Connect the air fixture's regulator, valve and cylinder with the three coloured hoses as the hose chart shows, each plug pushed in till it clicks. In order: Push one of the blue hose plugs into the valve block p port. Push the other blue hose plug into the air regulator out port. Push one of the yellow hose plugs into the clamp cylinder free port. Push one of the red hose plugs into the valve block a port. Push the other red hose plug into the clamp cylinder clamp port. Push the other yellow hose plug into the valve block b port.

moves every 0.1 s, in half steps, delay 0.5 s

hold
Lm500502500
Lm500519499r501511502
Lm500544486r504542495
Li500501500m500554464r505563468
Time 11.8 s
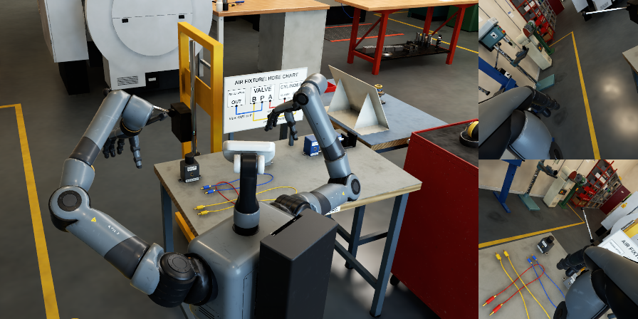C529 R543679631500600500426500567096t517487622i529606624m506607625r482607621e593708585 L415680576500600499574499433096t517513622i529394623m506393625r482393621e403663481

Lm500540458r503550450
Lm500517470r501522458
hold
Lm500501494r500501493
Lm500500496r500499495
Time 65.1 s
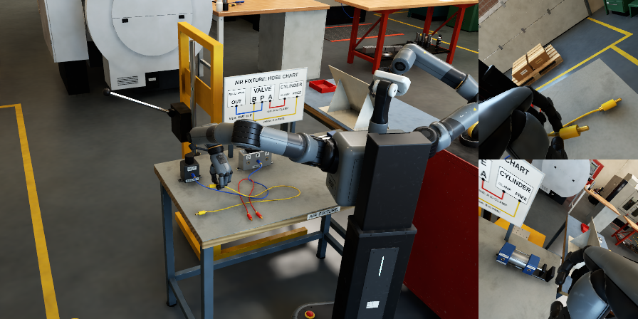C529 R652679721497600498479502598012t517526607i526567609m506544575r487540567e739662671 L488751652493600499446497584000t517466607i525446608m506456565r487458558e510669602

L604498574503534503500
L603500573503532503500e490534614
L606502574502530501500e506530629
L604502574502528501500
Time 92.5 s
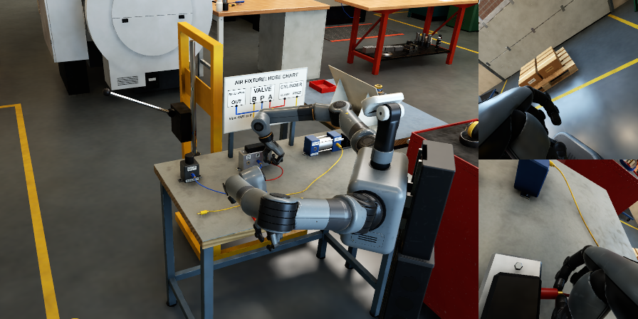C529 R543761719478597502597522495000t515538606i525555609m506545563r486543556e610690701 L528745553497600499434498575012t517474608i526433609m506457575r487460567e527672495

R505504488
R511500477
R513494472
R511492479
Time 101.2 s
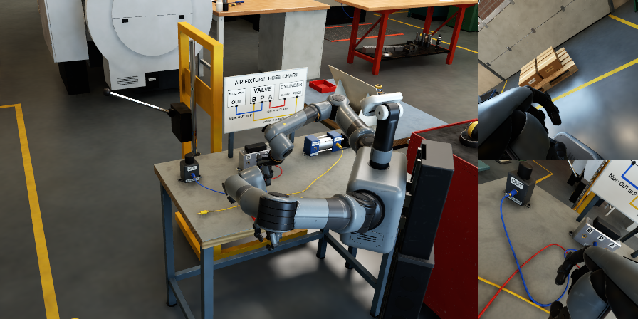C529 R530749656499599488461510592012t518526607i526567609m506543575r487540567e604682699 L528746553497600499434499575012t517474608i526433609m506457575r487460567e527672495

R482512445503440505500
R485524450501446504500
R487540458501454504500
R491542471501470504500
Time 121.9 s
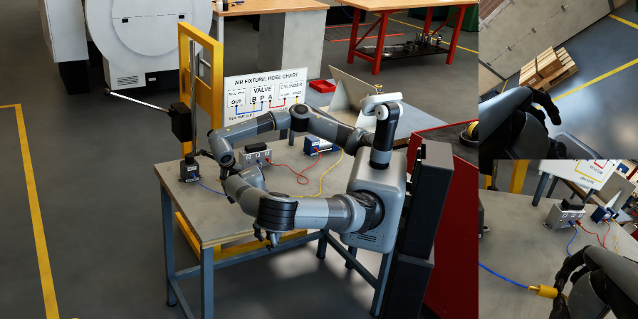C529 R497749657488599502559506581000t517535607i525554608m506545565r486543557e565681671 L528746553497600499434499575012t517474608i526433609m506457575r487460567e527672495

R559524569503542503500
R547520554502532501500
R532514537502522500500
R518508522502514500500
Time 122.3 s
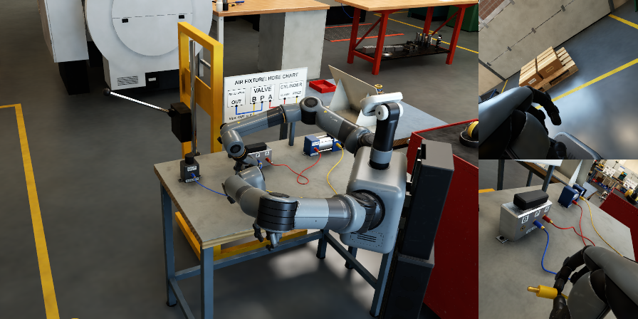C529 R513752678485598509585508551000t517535607i525553609m506545564r486543557e578679684 L528746553497600499434499575012t517474608i526433609m506457575r487460567e527672495

R509504510
R503500503502502500500
hold
hold
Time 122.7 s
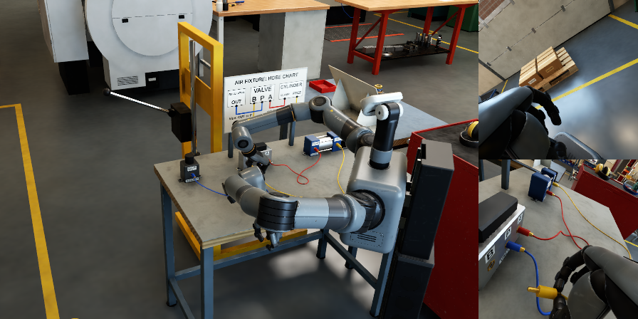C529 R526758694486598517597510522000t517535607i525553609m506545564r486543557e588682692 L528745553497600499434499575012t517474608i526433609m506457575r487460567e527672495

hold
R495504505496504499500
R489508515491508496500
R481514530483514492500
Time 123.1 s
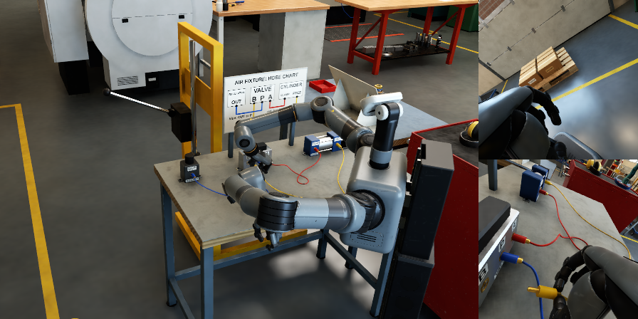C529 R529759697488597519598509515000t517535607i525553609m506545564r486543557e590682693 L528746553497600499434499575012t517474608i526433609m506457575r487460567e527672495

R474518542479518489500
R476514541486514493500
R482506534495506497500
R491500521
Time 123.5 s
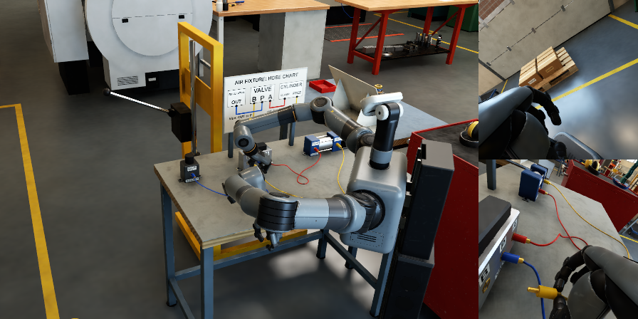C529 R528759698489598517599509513000t517535607i525553609m506545564r486543557e589683693 L528745553497600499434499575012t517474608i526433609m506457575r487460567e527672495

R497500511
R496500507
R496500509
R496498509
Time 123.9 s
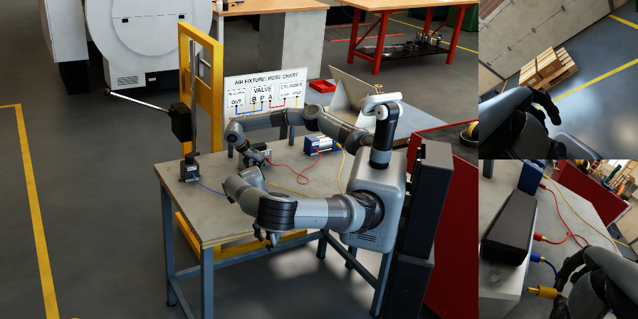C529 R523762706497600506600503501000t517535607i525553609m506545564r486543557e582689689 L527746553497600499434499575012t517474608i526433609m506457575r487460567e527672495

R495496512
R495496512
R495500512
hold
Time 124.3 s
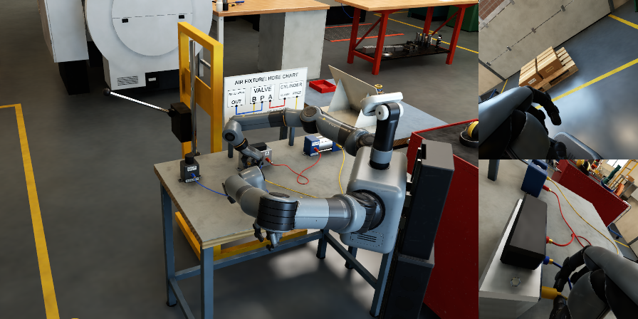C529 R522762708497600506600503501000t517535607i525553609m506545564r486543557e579691687 L528745553497600499434499575012t517474608i526433609m506457575r487460567e527672495

R496500509
hold
hold
R495502512t502508497i499491495
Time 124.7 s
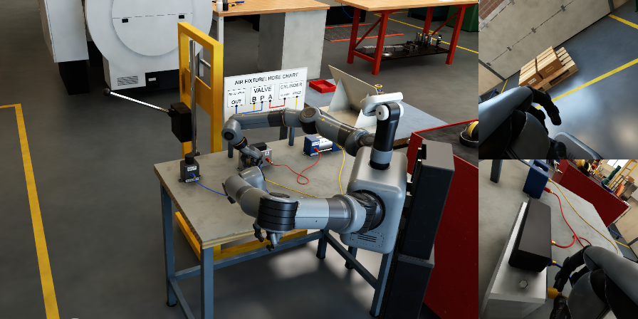C529 R521762710497600506600503501000t516535607i525554609m506545564r486543557e578691687 L528745553497600499434499575012t517474608i526433609m506457575r487460567e527672495

R493502514t503510495i499489493
R492500517t503510495i499488492
R490502519t503510495
R488502519
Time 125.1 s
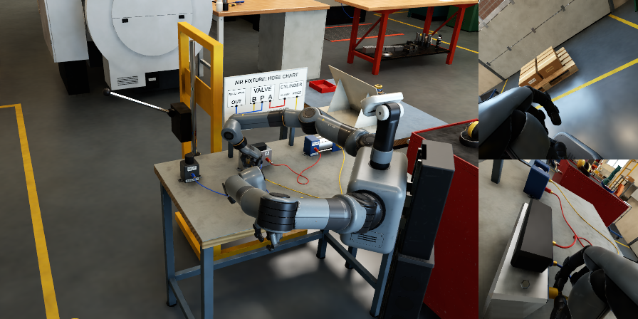C529 R521762710497600506600503502000t516536607i525554609m506545564r486543557e578692686 L528745553497600499434499575012t517474608i526433609m506457575r487460567e527672495

R490502517
R490500519i499486492
hold
hold
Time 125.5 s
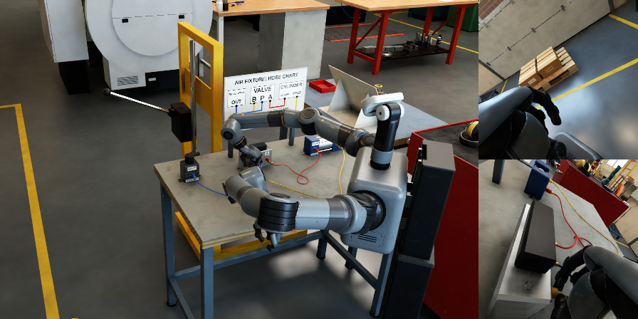C529 R520761711497600506600503501000t516537607i525555609m506545564r486543557e577692686 L528745553497600499434499575012t517474608i526433609m506457575r487460567e527672495

R493502514
R496502509
R499502504
R500502498
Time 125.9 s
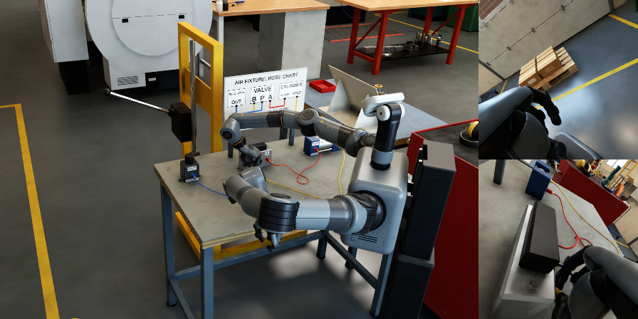C529 R520761712497600506600503501000t515540606i525556610m506545564r486543557e576693685 L528745552497600499434498575012t517474608i526433609m506457575r487460567e527672495

R500502494
R502500491498498500500
hold
hold
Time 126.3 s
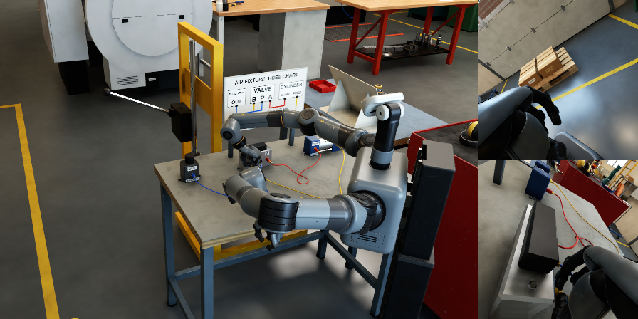C529 R520761712497600507600503501000t515539606i525556610m506545564r486543557e576693685 L528745553497600499434499575012t517474608i526433609m506457575r487460567e527672495

R498500492
hold
R502498500
R502498500
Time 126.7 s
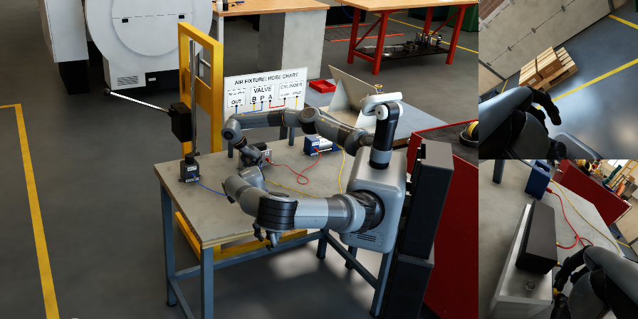C529 R521762711496600506600504501000t516538606i525554609m506545564r486543557e578692686 L528746554497600499434499575012t517474608i526433609m506457575r487460567e527672495

hold
hold
R500500500
hold
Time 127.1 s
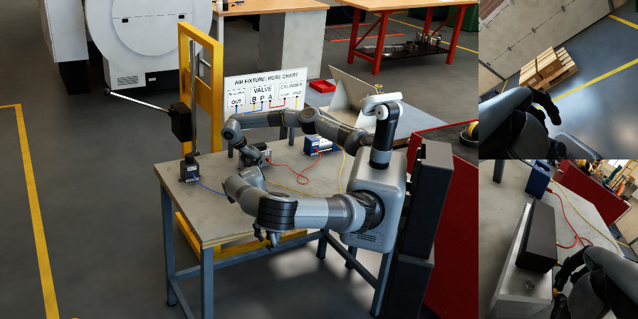C529 R521762711496600506600503502000t516538606i525554609m506545564r486543557e578692686 L528746553497600499434499575012t517474608i526433609m506457575r487460567e527672495

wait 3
Rt503508497i499490494m500500501r500499501
Rt502502499i500497497m500499505r500498504
Rt502496501i501505499m500498508r500498507
Rt502494501i501507499m500500506
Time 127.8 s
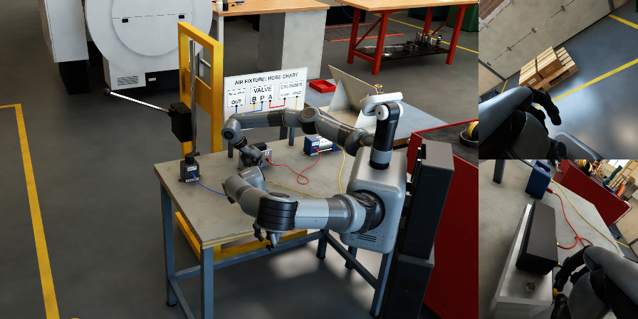C529 R521762711496600506600503502000t516538606i525554609m506545564r486543557e578692686 L528746553497600499434499575012t517474608i526433609m506457575r487460567e527672495

Rt501494501i500507500m500500506r500500506
Rt501495501r500500504
Rt500498500i500501500
Rt500501500
R502492493
R502482485
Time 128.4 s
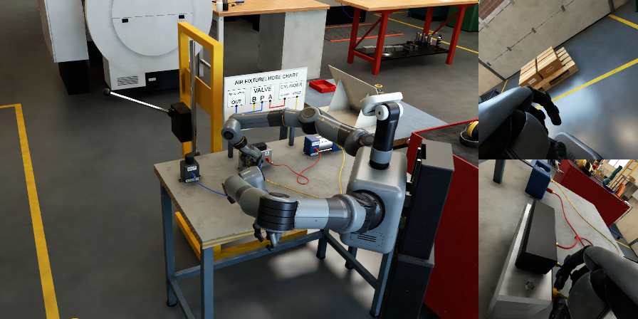C529 R521762711496600506600503502002t517533607i525560608m506544571r487541564e578692686 L528746553497600499434499575012t517474608i526433609m506457575r487460567e527672495

R508470473
R517460461t500499500i500501500
R527456452t500494500i501505500
R536460447t499496500i500503500e539456517
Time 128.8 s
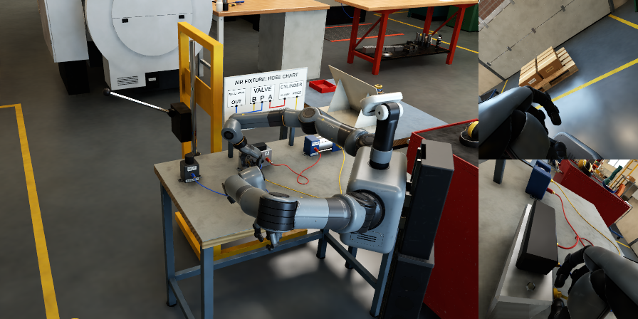C529 R521762711497600506600503502005t518531607i525562609m506543575r487541567e578692686 L528746553497600499434499575012t517474608i526433609m506457575r487460567e527672495

R553462443t500495500i501505500e551454520
R575462437t500497500i500502500e569460526
R571460438t500494500i500506500
R550456444t500495501i500503501
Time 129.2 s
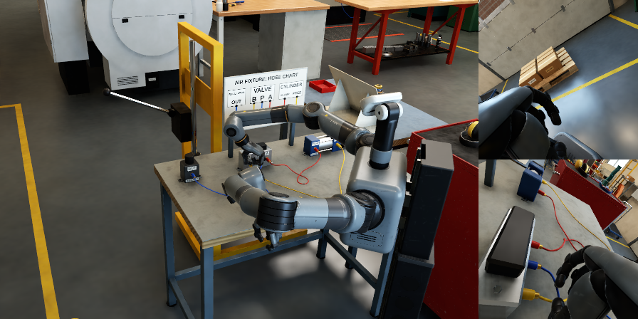C529 R523755704496600506600504502006t518531608i525562609m506543575r487541567e582687689 L528746553497600499434499575012t517474608i526433609m506457575r487460567e527672495

R513456455t500495500i500505500e509474496
R479458468t500493500i501507500e479468481
R466466480e467470475
R470476489e472476478
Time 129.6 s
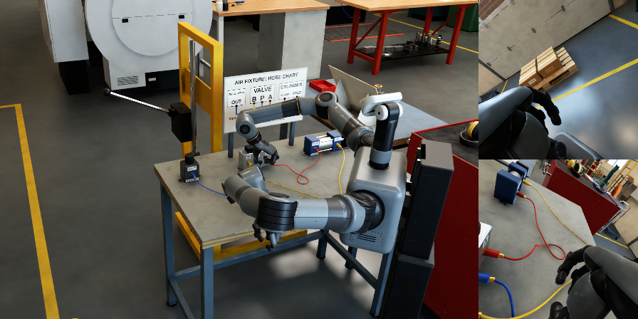C529 R536746692496600507600504502014t517525607i526567609m506543575r487541567e594678694 L528746553497600499434499575012t517474608i526433609m506457575r487460567e527672495

R483486496e482486486
Re492494494
hold
hold
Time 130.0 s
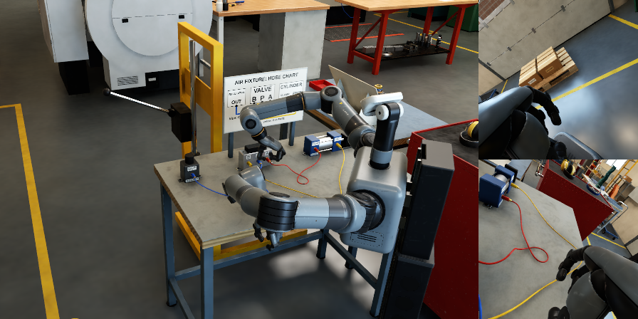C529 R538736683496600506600504502025t517517608i527575609m506543575r487541567e597671693 L528746553497600499434499575012t517474608i526433609m506457575r487460567e527672495

hold
hold
R500500500
hold
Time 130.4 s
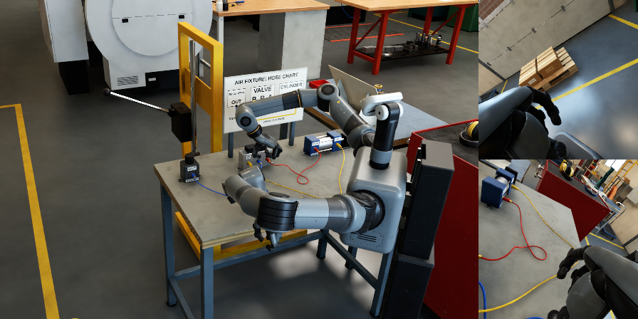C529 R534734682496600506600503502029t517515608i527577609m506543575r487541567e593668690 L528746553497600499434499575012t517474608i526433609m506457575r487460567e527672495

hold
hold
hold
hold
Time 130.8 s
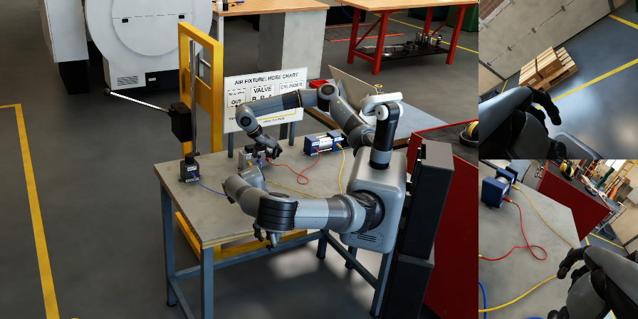C529 R534734682496600506600504502029t517515608i527577609m506543575r487541567e593668690 L528746553497600499434499575012t517474608i526433609m506457575r487460567e527672495

hold
hold
hold
hold
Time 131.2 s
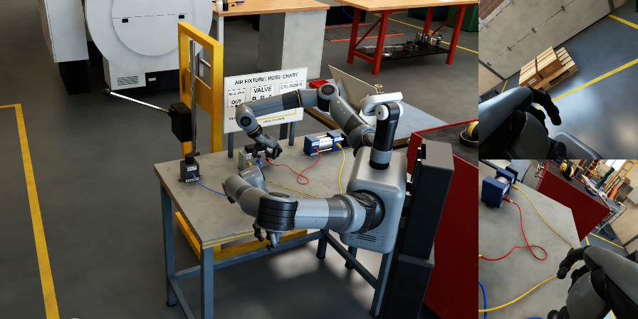C529 R534734682496600506600504502029t517515608i527577609m506543575r487541567e593668690 L528746553497600499434499575012t517474608i526433609m506457575r487460567e527672495

done
